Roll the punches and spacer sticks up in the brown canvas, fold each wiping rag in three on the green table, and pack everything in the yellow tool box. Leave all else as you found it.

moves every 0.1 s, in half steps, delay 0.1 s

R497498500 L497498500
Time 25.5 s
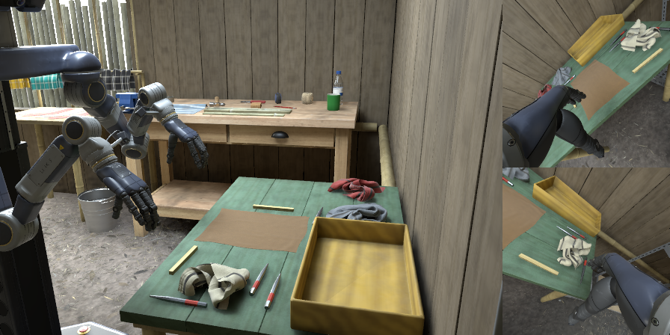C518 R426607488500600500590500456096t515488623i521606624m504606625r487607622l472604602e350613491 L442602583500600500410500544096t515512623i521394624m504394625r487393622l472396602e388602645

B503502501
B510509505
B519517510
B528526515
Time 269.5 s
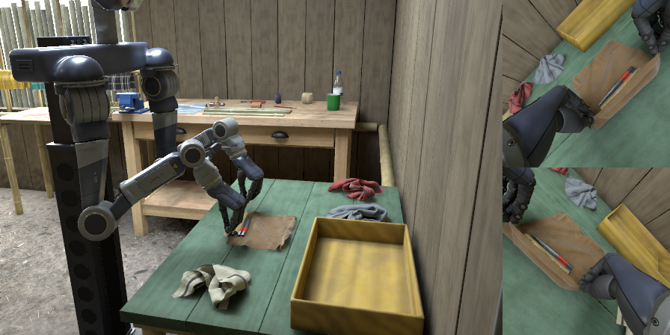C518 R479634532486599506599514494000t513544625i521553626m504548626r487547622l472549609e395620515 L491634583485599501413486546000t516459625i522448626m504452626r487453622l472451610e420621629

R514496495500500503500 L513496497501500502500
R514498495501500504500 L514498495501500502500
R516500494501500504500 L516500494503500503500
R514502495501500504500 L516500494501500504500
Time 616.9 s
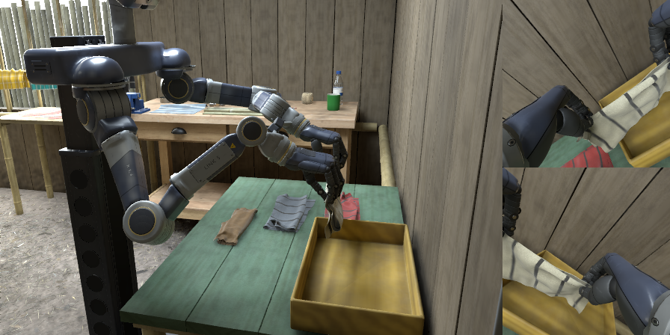C518 R540596489535594501592466483000t514537624i519553626m503552624r487548622l473549609e438603471 L552596535530594482412534532000t515460624i520447626m504449623r488453622l473450610e506561632

hold
hold
hold
R499498498 L499498498
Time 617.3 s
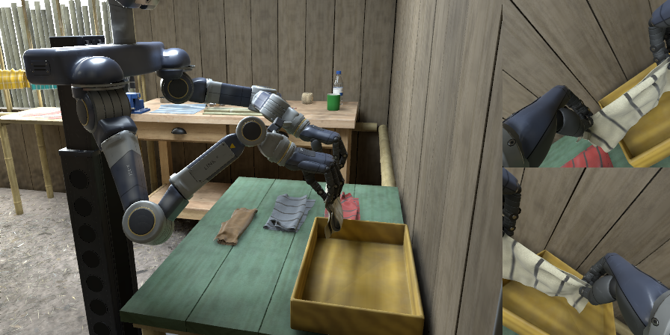C518 R540596489535594501592466483000t514537624i519553626m503552624r487548622l473549609e438603471 L552596535530594482412534532000t515460624i520447626m504449623r488453622l473450610e506561632

R502500496 L503498495
R510500484500500497500 L510500484499500496500
R519500473500500494500 L518500471498500494500
R525502462499502493500 L527500461496500493500
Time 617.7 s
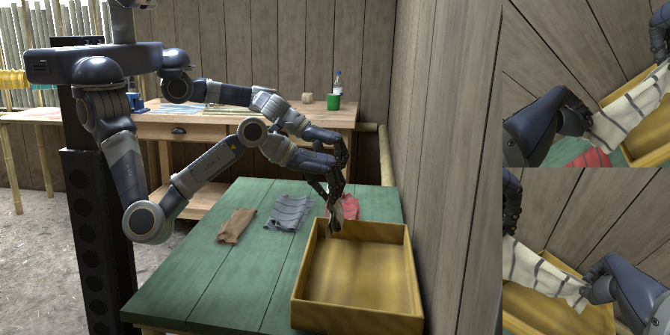C518 R541596487536593501592465483000t514537624i519553626m503552624r487548622l473549609e438602470 L554595533531593481412535532000t515460624i520447626m504449623r488453622l473450610e506562630

R530502455498502491500 L533500453496500493500
R532502451498500491500 L533500450498500491500e509500450
R532502451499500490500 L535500451496500490500e508498448
R532502451499502490500 L535500451496500490500e505500448
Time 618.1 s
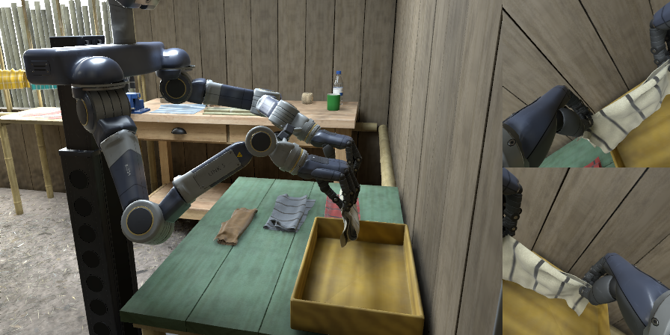C518 R549597476541591500590459483000t514537624i519553626m503552624r487548622l473549609e438601468 L562596522536591479414541531000t515460624i520447626m504449623r488453622l473450610e508562618

R533502453498502489500 L533500453495500491500e502504448
R531504457496500490500 L531504457495500491500e500504452
R530510461498500491500 L530510461495498491500
R526516466499502493500 L529514467498498491500
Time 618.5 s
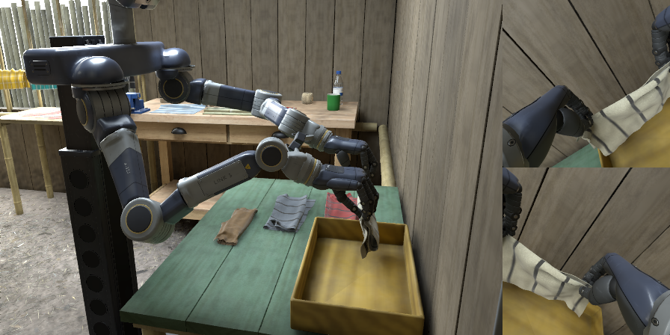C518 R556597467547588499587453483000t514537624i519553626m503552624r487548622l473549609e439599467 L569597513541588477417547530000t515460624i520447626m504449623r488453622l473450610e509563610

R526520475499502493500 L527518474496500493500
R526522478499500493500 L527522479496500493500
R524524479499500493500 L525526480498500494500
R523524480498500494500 L525524480498500494500
